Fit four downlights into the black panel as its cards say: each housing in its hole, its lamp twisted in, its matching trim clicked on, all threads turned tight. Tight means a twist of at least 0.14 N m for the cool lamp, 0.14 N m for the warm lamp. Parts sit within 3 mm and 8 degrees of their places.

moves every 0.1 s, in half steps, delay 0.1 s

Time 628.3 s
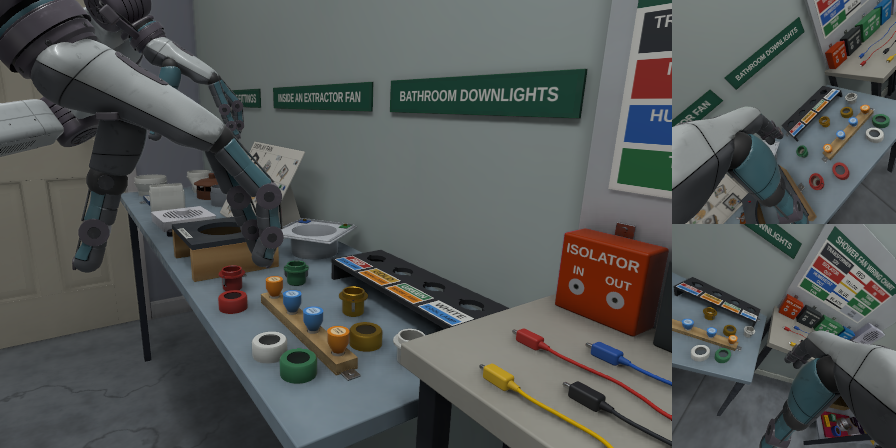C515 R465530345500600500597500524119t521486652i530630654m506630655e380446243 L434513470500600501403500475119t522514652i530370654m506370654e338509538

hold
R500494500e501500498 L500494500e508508498
R500480500e496482500 L498480499e521516495
R500462500e492464502 L498464499e530514491
R498448499e489454503 L498450499e534506487
R497446501e491456500 L500446500501500498500e533498486
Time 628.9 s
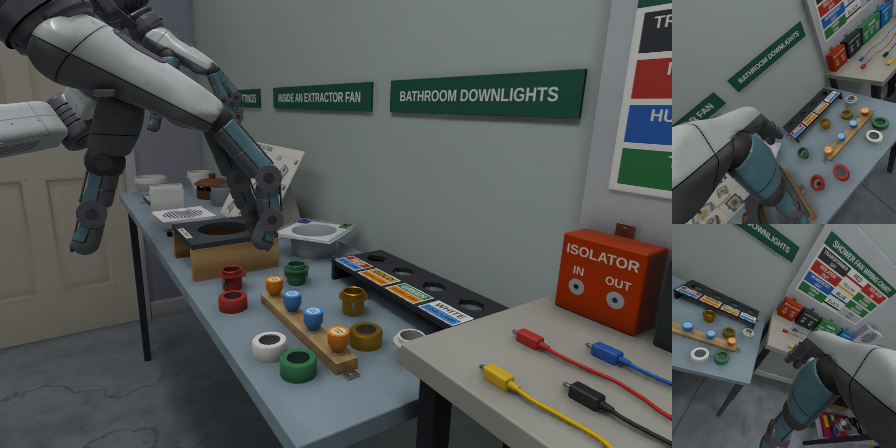C515 R465525345500600500597500524119t521486652i530630654m506630655e380443243 L434508470500600500403500475119t522514652i530370654m506370654e341511537

R498452499501500498500e495458502 L500452500e525490486
R500456500e496456503 L500456500e520484488
R500456500500500500500e496454503 L500456500e520480488
R502456501e497454505 L500456500e520480488
R502458501e497456505 L502458501e520482488
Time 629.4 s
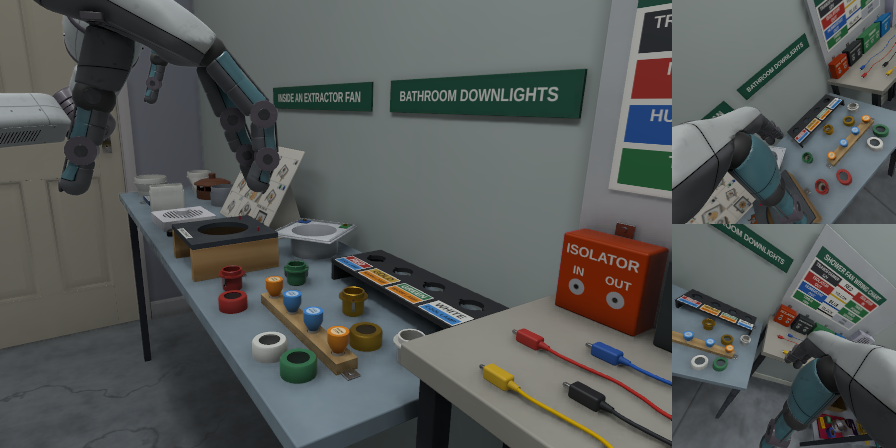C515 R465511345500600500597500524119t521486652i530630654m506630655e378429244 L434494470501600501403501475119t522514652i530370654m506370654e348507533

R502462501e498458504 L502462501e522488484
R500470500e503460504 L503470499499500502500e519492485
Re505470503 Le516504486
R500498500499500502500
L502504501502500501500
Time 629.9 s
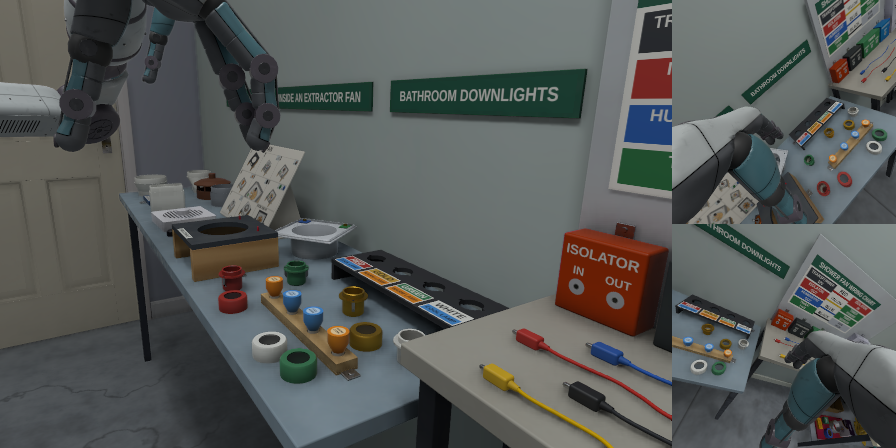C515 R465506345500600500597500524119t521486652i530630654m506630655e378421244 L434488469500600500403500475119t522514652i530370654m506370654e352507530

hold
R500498500
hold
R498498495
R491498479
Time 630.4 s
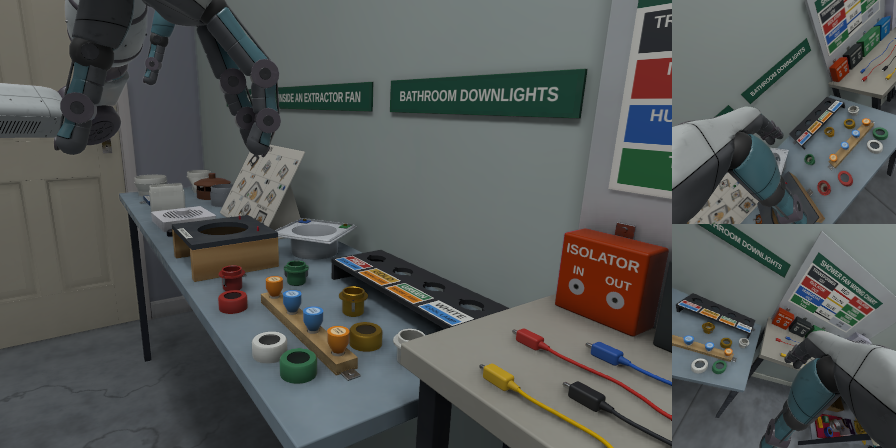C515 R465506345499600500597501524119t521486652i530630654m506630655e378421245 L434488470500600501403500475119t522514652i530370654m506370654e352507530

R481500458 L500500500
R470500434
R463498417
R459498408
R459498408
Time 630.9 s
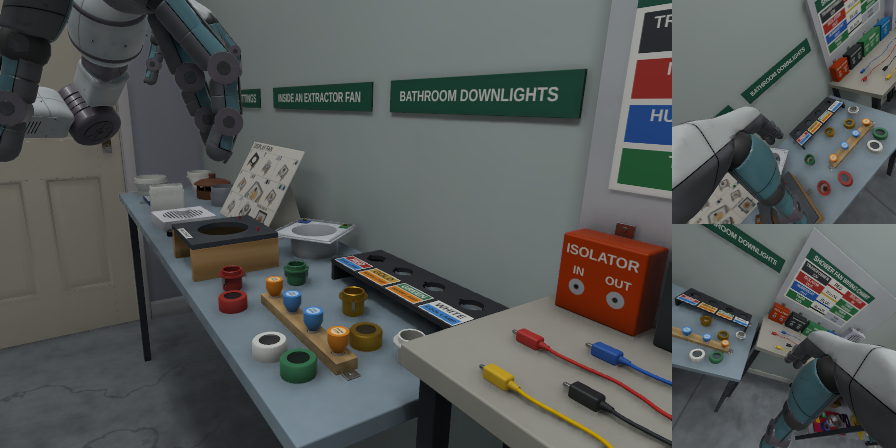C515 R458506331500600501597500524119t521486652i530630654m506630655e370429232 L434488470500600501403500476119t522514652i530370654m506370654e352507530

R460500413
R464500422
R471500439
R480500457
R491500479
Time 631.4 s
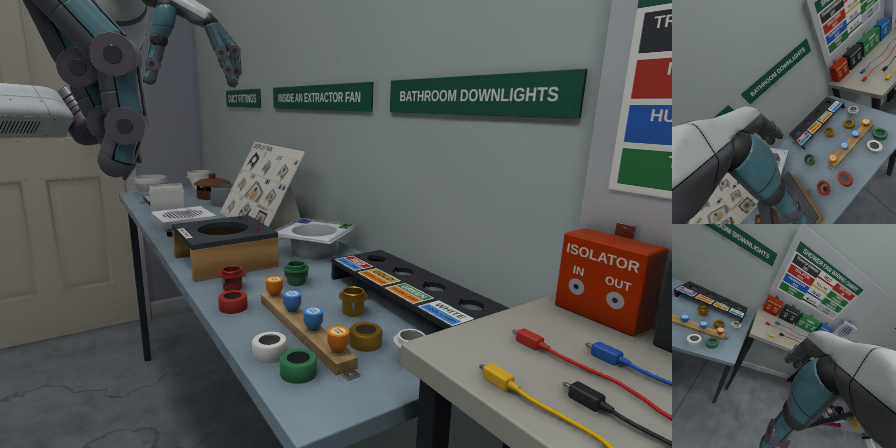C515 R450506312500600501597500525119t521486652i530630654m506630655e356454212 L434488469500600501403500475119t522514652i530370654m506370654e352507530

hold
hold
hold
hold
B501498501
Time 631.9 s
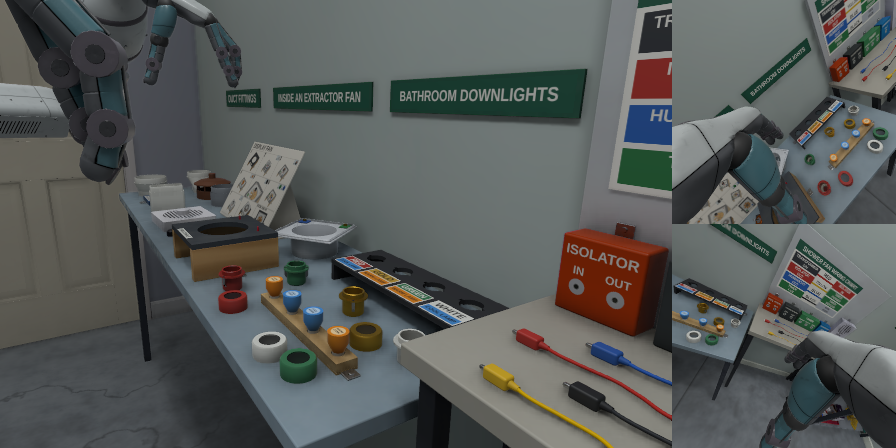C515 R449506311499600500597501525119t521486652i530630654m506630655e355458211 L434488470500600501403500475119t522514652i530370654m506370654e352506530

B504495504
B508489507
B513484511
B517479514
R505504496 B520475517
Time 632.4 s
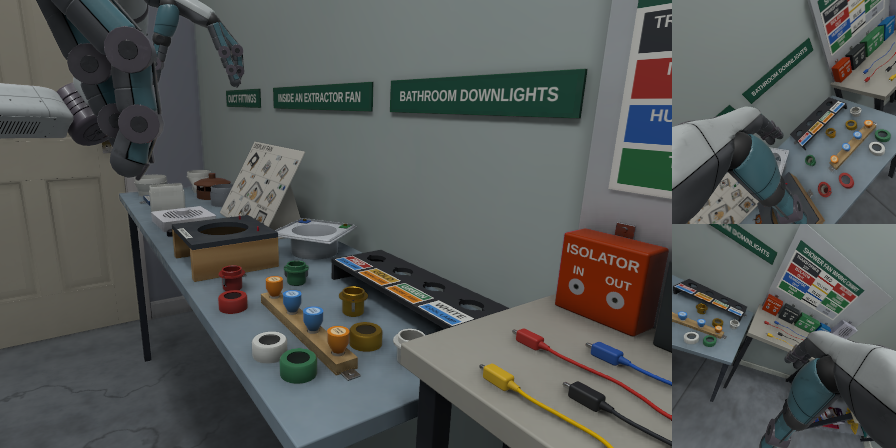C515 R454505311500600500596500527119t521486652i530630654m506630655e361458209 L436488470500600501404500473119t522514652i530370654m506370654e353506528

B523471520
B526467523
B528465525
B530463526
B531461526
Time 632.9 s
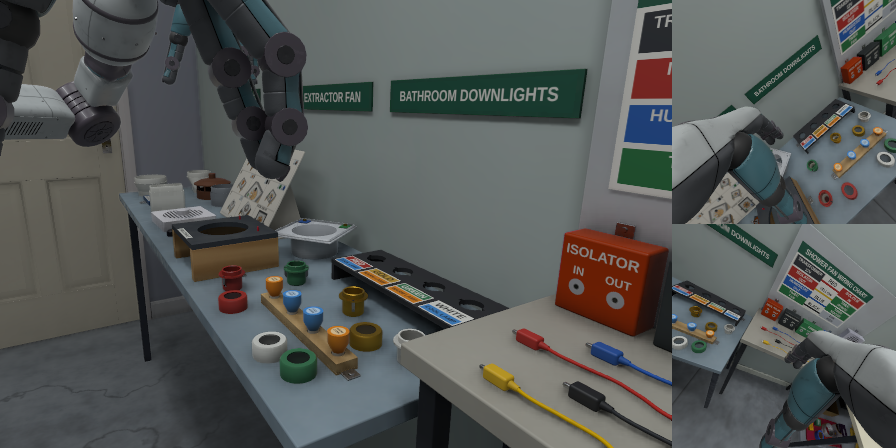C515 R475506311500600500594500534119t521486652i530630654m506630655e388458203 L444488468500600501406500466119t522514652i530370654m506370654e356506521

B532460527
B532461527
B531462527
B529463525
B528465524
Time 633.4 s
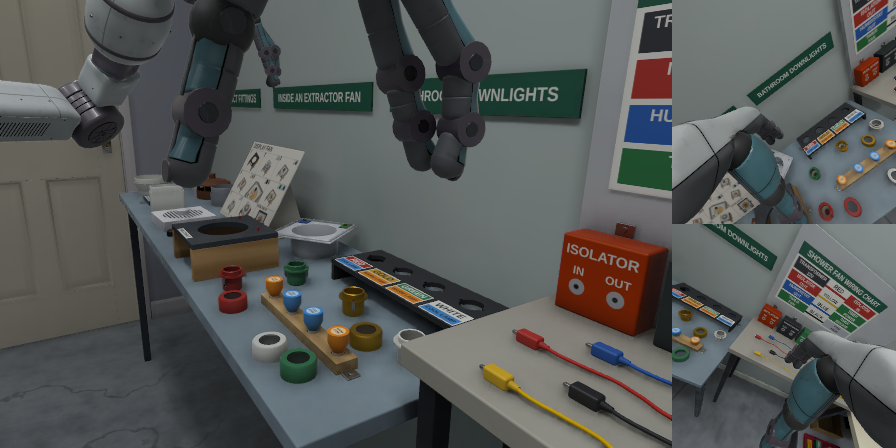C515 R502506314499600500590501544119t521486652i530630654m506630655e430458197 L456488467499600501410500457119t522514652i530370654m506370654e363506510

B526468522
B523472520
B519476517
B516480514
B512485511
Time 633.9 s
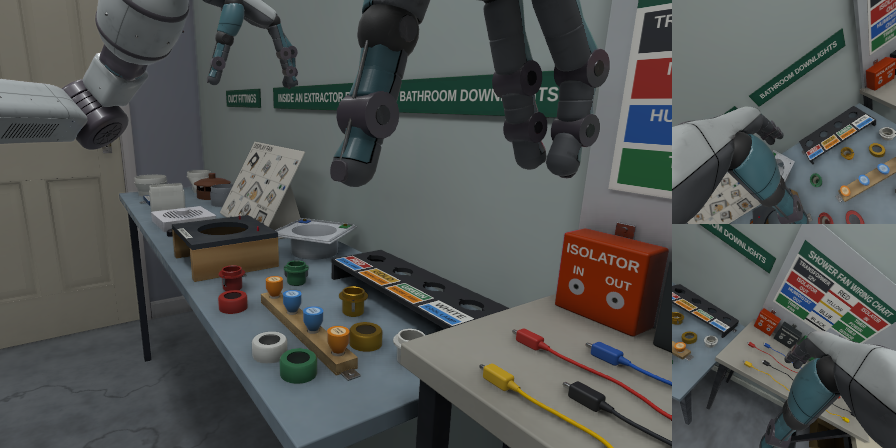C515 R519506317499600500587501549119t521486652i530630654m506630655e451458196 L463488467499600501413500451119t522514652i530370654m506370654e367506505

B508490507
hold
hold
hold
hold
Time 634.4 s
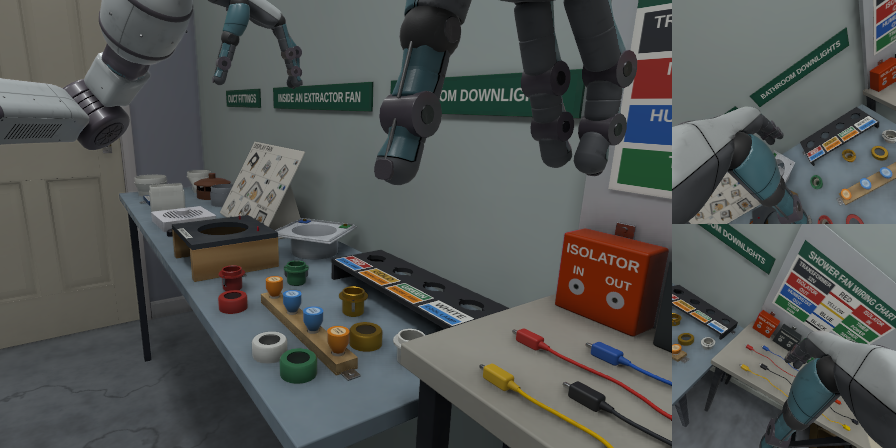C515 R522506318499600500586501551119t521486652i530630654m506630655e460458196 L464488467499600501414500450119t522514652i530370654m506370654e369506503

hold
hold
L497522501t500498501i500502501m500503500e469500506
L489546503500502500500t500494501i500506501m500506500e438496510
L481574510500504500500t500491501i500509501m500509500e413504510
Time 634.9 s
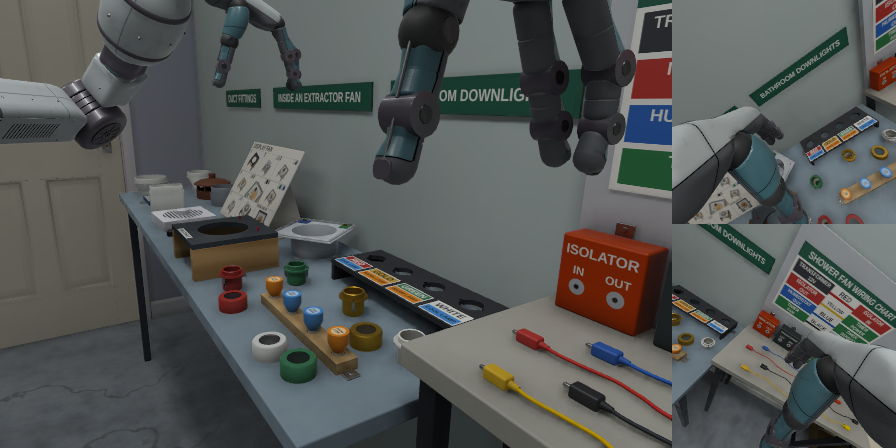C515 R523506318499600500586501551119t521486652i530630654m506630655e460458196 L463493467499600501413500450117t522511653i530374655m506373654e363506504

L478588511501506498500t500490501i500509500m500510500e409516506
L476604512499506497500t500490500i500509500m500511500
L476606510498506499500t499490500i500510500m500511500
L476608510498506499500t499490500i500510500m500511500
L478606511501506498500t500490500i500510500m500510500
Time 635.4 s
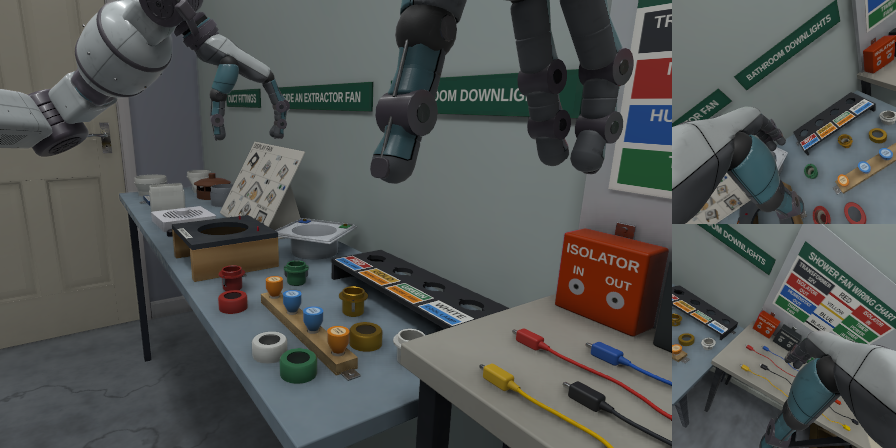C515 R522506318499600500586500551119t521486652i530630654m506630655e460458196 L458514470500600501411500454087t521496653i530389655m506389654e345511504

L476606510501506498500t500489500i500510500m500510500
L476606510500506500500t500490500i500511500m500510500
L476606510498506499500t500491500i500511500m500511500e421498487
L476606510498506499500t500491500i500505500m500505500
L476604510501506498500t500493500i500505500m500505500
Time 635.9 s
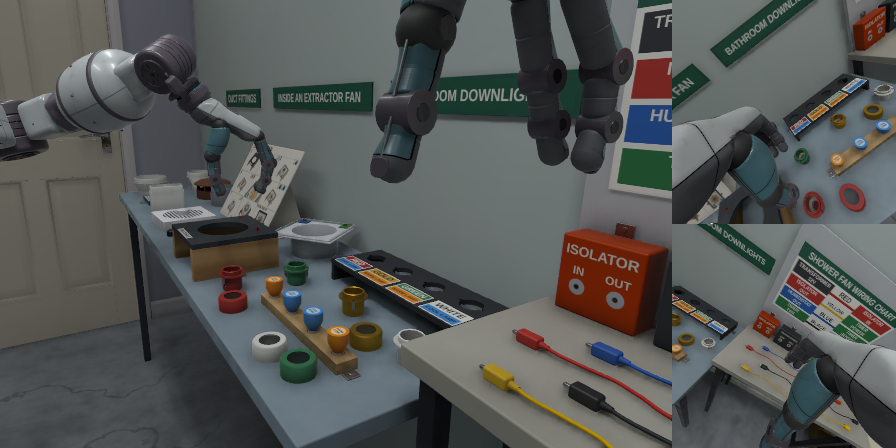C515 R522506318499600500586500551119t521486652i530630654m506630655e460458196 L452541472500600501409501459055t521480653i530406655m506405654e325515501

L477604508501506498500t500498500i500504500m500504500
L476602510501506498500t500501500i500501500m500501500
L479596509498506499500t501494499i500505499m500502499
L483578507498506499500t500499500i500501500m500501500
L488556505t500498500i500502500
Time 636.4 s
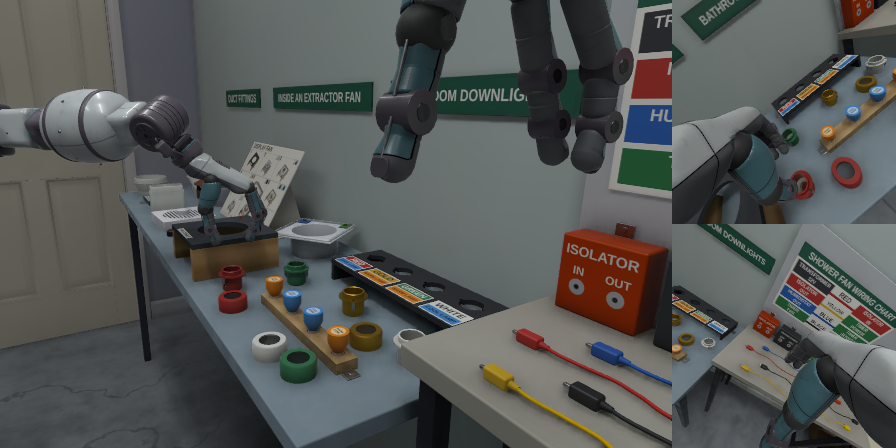C515 R522506318499600500586500551119t521486652i530630654m506630655e460458196 L447567474501600501407501464043t522474653i530411654m506409654e312514498

L494528503t500501500i500499500
Li500499500
hold
hold
L500514500503500499500t500497500i500504500m500503500
L502530501t500495500i500505500m500505500
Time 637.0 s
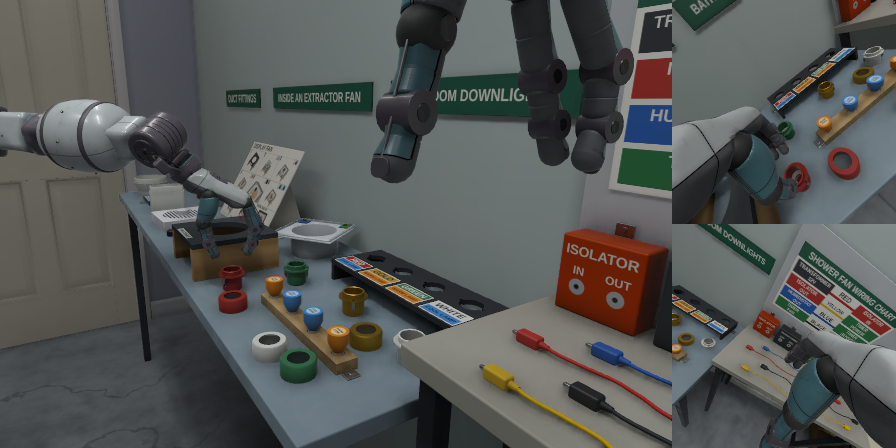C515 R522506318499600500586500551119t521486652i530630654m506630655e460458196 L446572475502600501406502465044t522474653i530410655m506410654e309514497

L500538500i500505500m500505500
L500532500t500496500i500505500m500505500
L501522498501500498500t500497500i500505500m500505500
L501514498t500497500i500505500m500505500
L500506500t500496500i500505500m500505500
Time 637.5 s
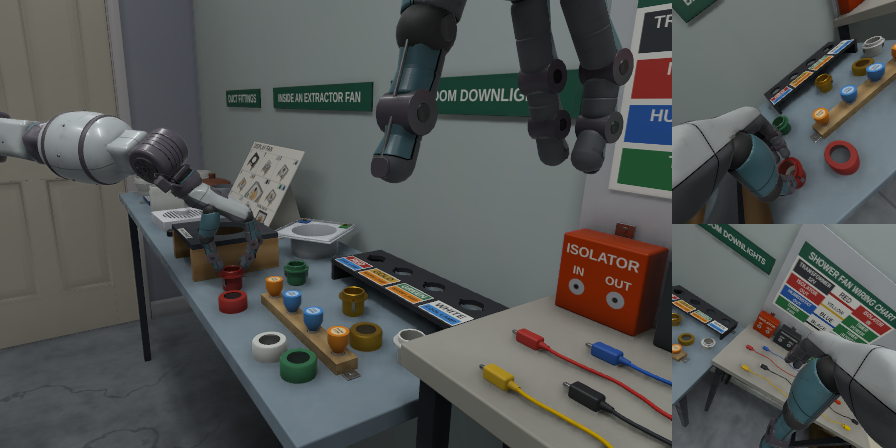C515 R522506318500600500586500551119t521486652i530630654m506630655e460458196 L446579475502600503406503465028t522468653i530419655m506419654e309516497

Lt500502500i500501500m500505500
Lt500498499i500502499m500501499
Lt500494499i500503499
hold
Lm500501499
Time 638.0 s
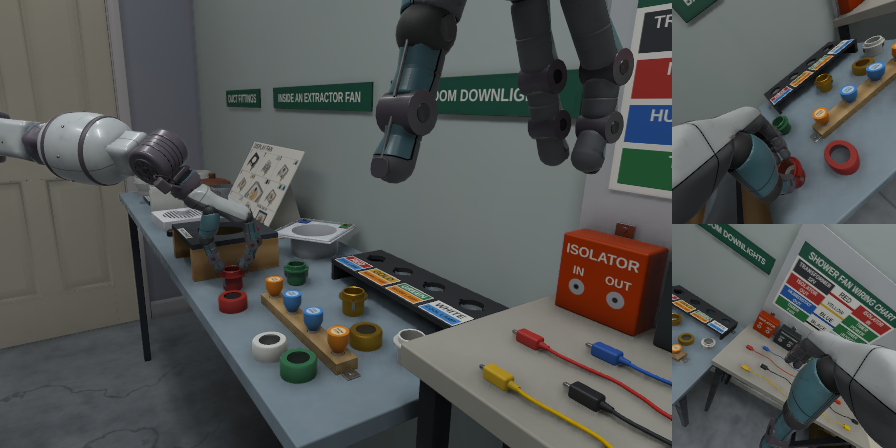C515 R522506318500600500586500551119t521486652i530630654m506630655e460458196 L446579475502600503406503465025t522466653i530421654m506420654e309516497

Lt500495499i500504499m500502499
Lt500494499i500505499
Lm500503500
Lt501493498i500504499m500504499
Lt501493498i500504499
L500502500t501492498i500505498
L500500500
L500498500
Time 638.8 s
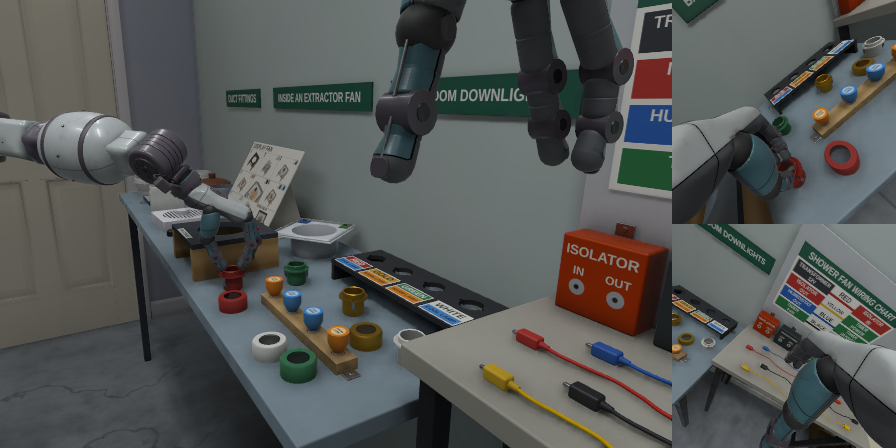C515 R522506318500600500586500551119t521486652i530630654m506630655e460458196 L446579475502600503406503465019t522462652i530424654m506421654e309516497

hold
hold
hold
hold
hold
L500498500
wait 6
L502478501
L508456502500496500500
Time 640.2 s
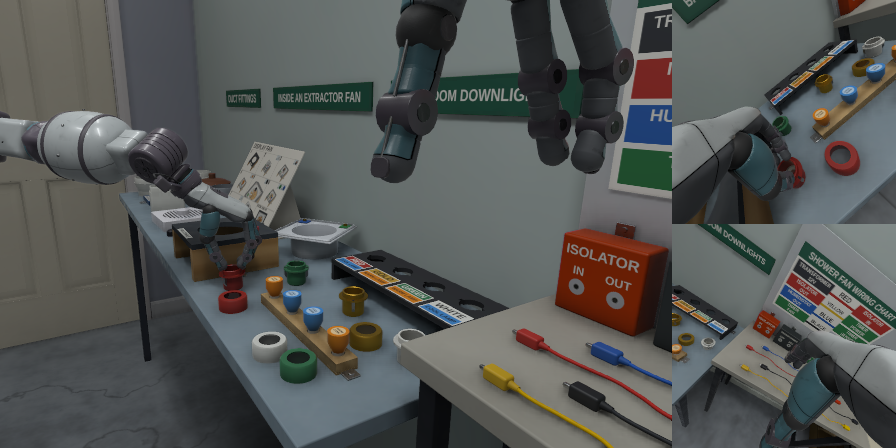C515 R522506318499600500586501551119t521486652i530630654m506630655e460458196 L446578475502600503406503465019t522462652i530425653m506421654e309516497

L531446505500486500500e536514510
L558452510499474502500e573540516
L584462517499466502500e611562516
L600470521499462502500e634570512
L608482523500460500500
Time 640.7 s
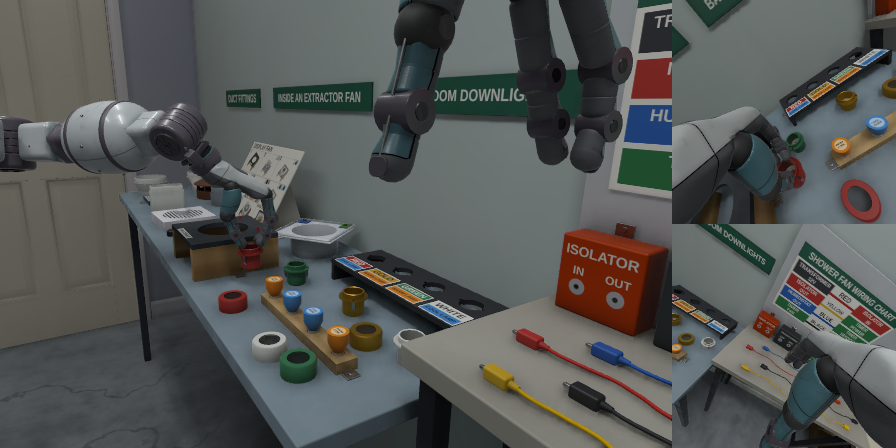C515 R522506318500600500586500551119t521486652i530630654m506630655e460458196 L458567478502600502414502448019t522462652i530425653m506421654e322522499

L610488523500460500500
L610496523502458501500
L610498523502458501500e645540482
L610500523502458501500e642528476
L609498524503460499500e639520470
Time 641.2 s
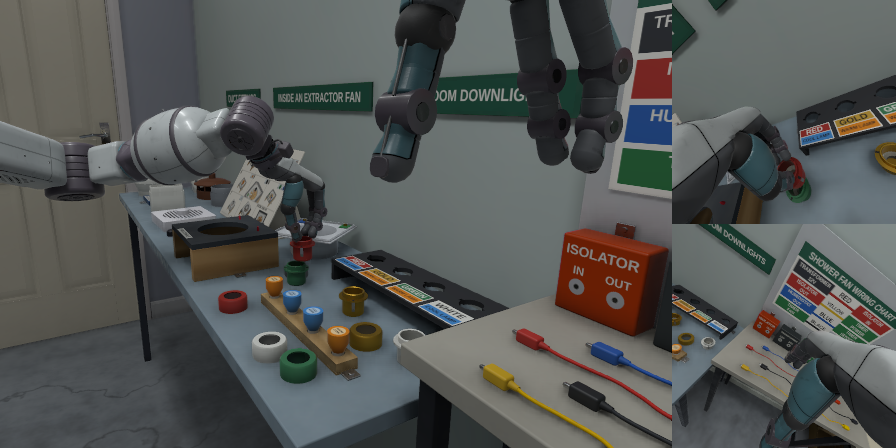C515 R522506318500600500586501551119t521486652i530630654m506630655e460458197 L485565484500600501438501422019t522462652i530425653m506421654e358537498

L610498523503460499500e637514464
L610500523503460499500e634508458
L609500522500460500500e631498454
L603500523501462498500e621492451
L583500519503468499500e598490457
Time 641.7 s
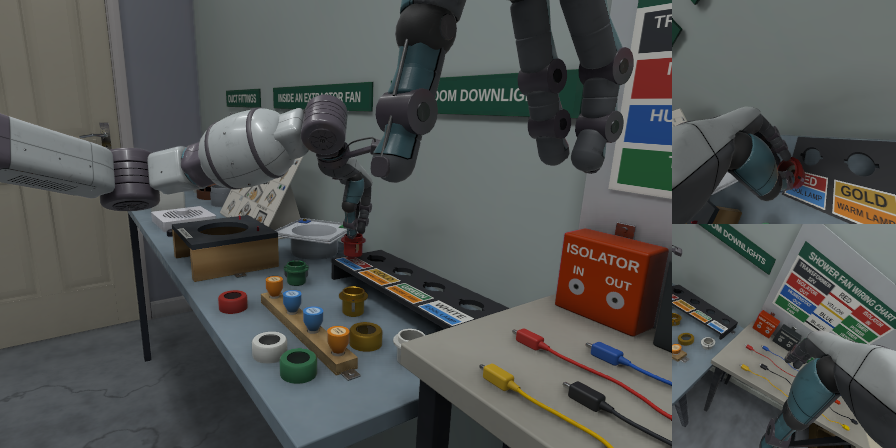C515 R522506318500600500586501550119t521486652i530630654m506630655e460458197 L512565490500600500468500405019t522462652i530425653m506421654e391539489

L560500511503478499500e571490465
L530500507503488499500
L512500504
hold
L500500500
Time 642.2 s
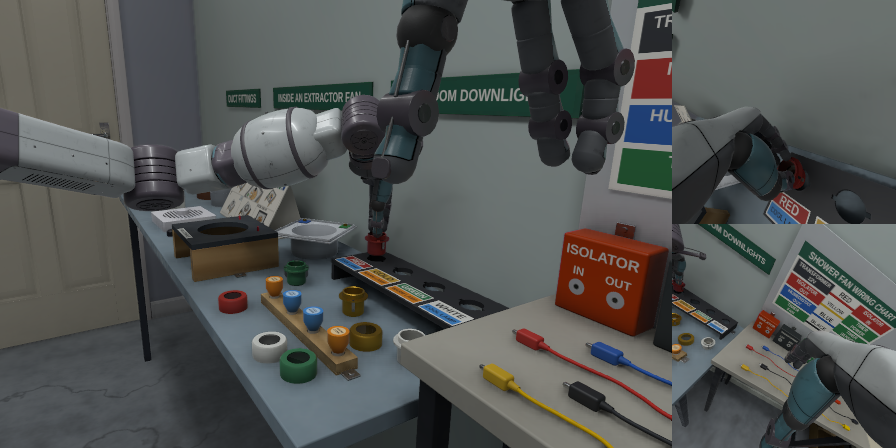C515 R522506318500600500586500551119t521486652i530630654m506630655e460458196 L522565492500600501481501402019t522462652i530425653m506421654e407538482

hold
L500508500501498498500
L501522498502494496500
L499534497502494496500
L501538498
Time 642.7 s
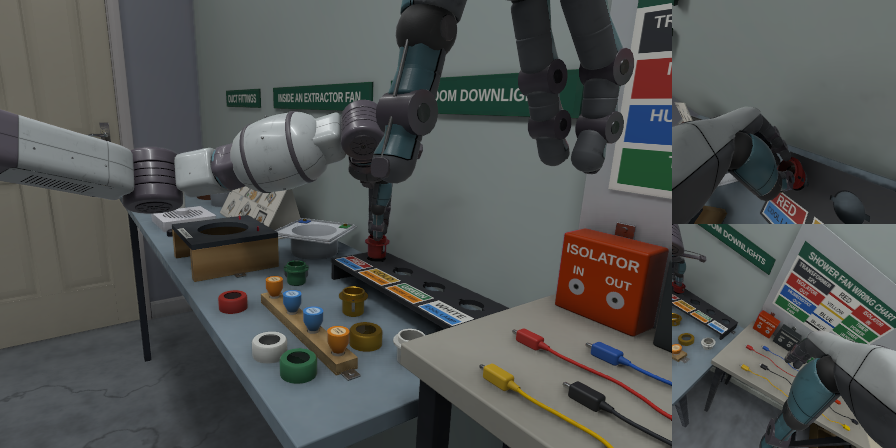C515 R522506318500600500586500551119t521486652i530630654m506630655e460458196 L523567492501600502484502401019t522462652i530425653m506421654e407539481

L500538500
L500538500
L499534502
hold
hold
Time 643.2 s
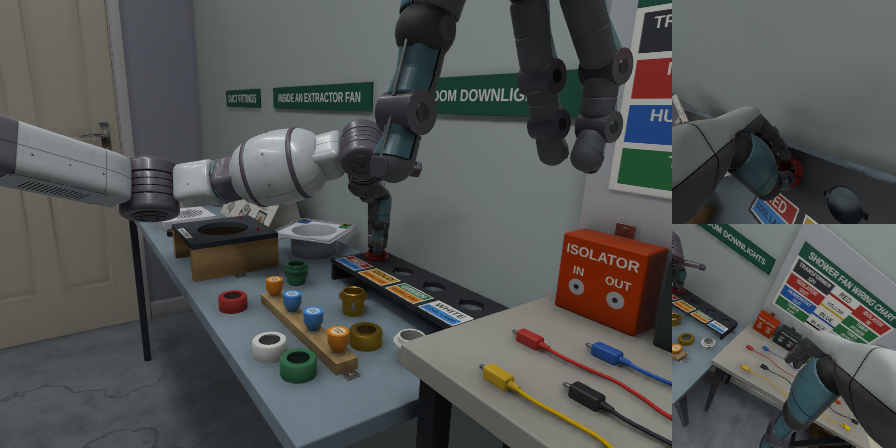C515 R522506318500600500586500551119t521486652i530630654m506630655e460458196 L523575492502600503484503401019t521462652i530425653m506421654e405543480

hold
L500514500
L500524500e497504501
L500534500
L499542502
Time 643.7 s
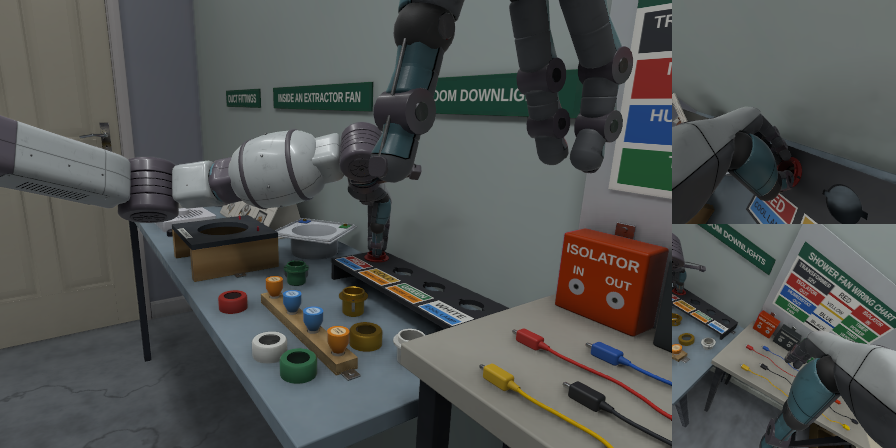C515 R522506318500600500586500551119t521486652i530630654m506630655e460458196 L522576492502600503484503401019t521461652i530424654m506420654e405544480

L501542503
L501542503
hold
hold
hold
L501534503t502497500i500503499m500503499
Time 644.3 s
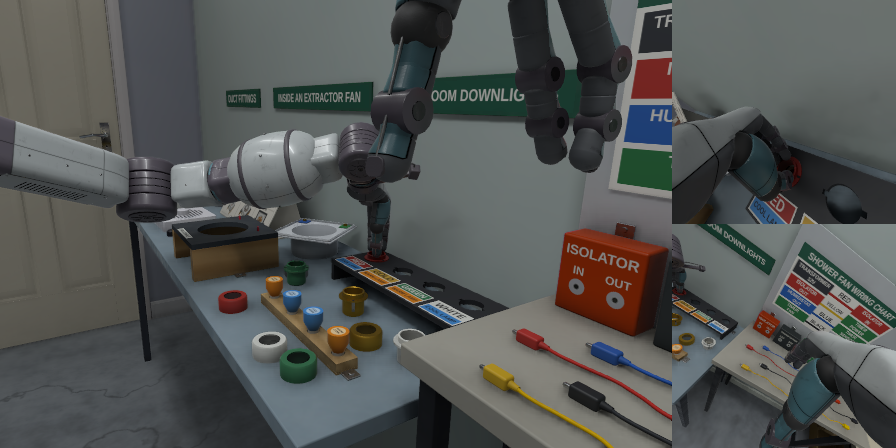C515 R522505318500600500586500551119t521486652i530630654m506630655e460458196 L522576492503600502484503401019t520461651i530423654m506420654e405544480

L502524501t501503501i500497500m500498499
L502516501500500500500t501511502i500489501m500492500
L502508501t501514502i500487501m500490500
L500502500t502516503i500489501
L499500497t502516502i500496500
L501496498t501510501
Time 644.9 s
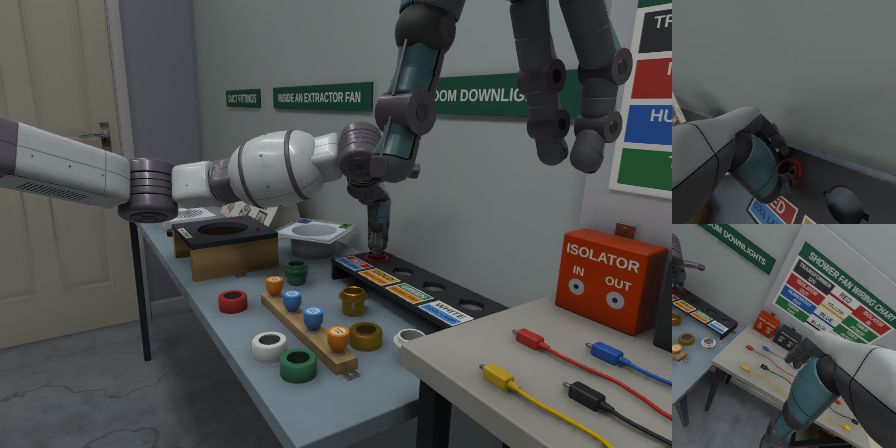C515 R522506318500600500586501551119t521486652i530630654m506630655e460458196 L523576492503600502484502401043t521473653i530410654m505410654e405544480

L500488500t500501500
L500472500t499497500
L496460500500504500500
L481458497500510500500e480480521
L459470492500518500500e454486530
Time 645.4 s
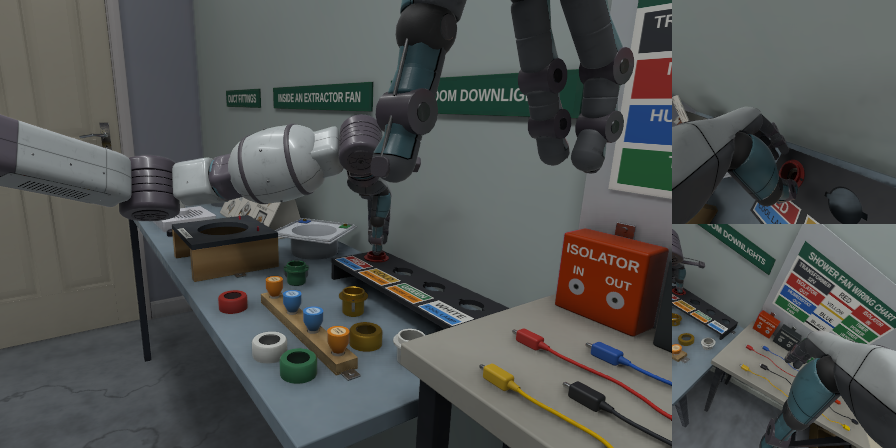C515 R522506318500600500586500551119t521486652i530630654m506630655e460458196 L522570492503600502482503402045t521475653i530410654m505409654e404541482

L430486487502526501500t500499500e422498540
L406500484501532503500e394506546
L390512482501536503500e374508546
L383510481499536502500e366500544
L383510481498536504500e362492538
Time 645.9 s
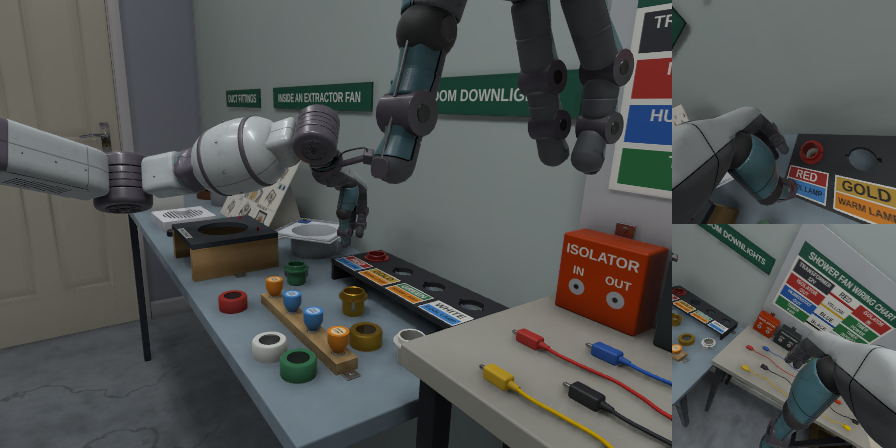C515 R522506318499600500586500551119t521486652i530630654m506630655e460458196 L505568488503600503462504408044t521475653i530410654m505409654e384541491

L389512479498536504500e368484531
L411508484498530504500e390480523
L434510488498522504500e420484514
L465504493499512502500
L488504498
